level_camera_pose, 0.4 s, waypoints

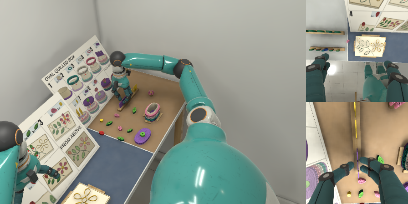R -163 869 1022, 1 100 1, 90 0 -44, 12, tips 0 -15 145, 12 14 146, -12 14 146. L -318 655 372, 0 100 0, 45 0 89, 126, tips 0 75 145, 12 -74 147, -12 -74 147. Base. Camera 915, -1 66 75, 100 1 0
R459717505501600501590500456012t500500500i500500500m500500500 L420664343500600500545500589126t500500500i500500500m500500500 B500500500

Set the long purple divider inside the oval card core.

R459717505501600501590500457000t500509500i500493500m500493500
